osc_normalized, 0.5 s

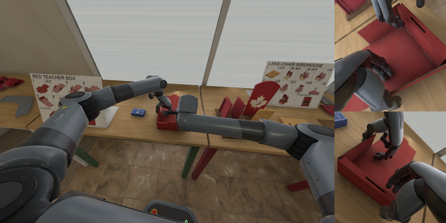R 521 29 68, -15 -3 -99, 97 17 -15, 40, tips 17 19 124, 26 75 125, 6 75 125, -13 40 66. L 621 151 26, -14 28 -95, -17 94 30, 43, tips 17 -17 123, 26 -76 124, 6 -77 124, -13 -40 67. Base. Head 11 46. Camera 126 16 564, 69 14 -72, 20 -98 0

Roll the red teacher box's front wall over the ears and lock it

[0.019, -0.116, 0.278, 0.024, -0.019, -0.021, 0.17, 0.000, 0.000, 0.000, 0.000, 0.000, 0.000, 0.000, 0.000, 0.000, 0.000, 0.000, 0.000, -0.003, 0.020, 0.104, 0.000, 0.000, 0.000, -0.20, 0.001, 0.014, 0.000, 0.000, -0.012, 0.000, 0.000, -0.015, 0.003, 0.000, 0.000, 0.000, 0.000, 0.000, 0.000, 0.000, 0.000]
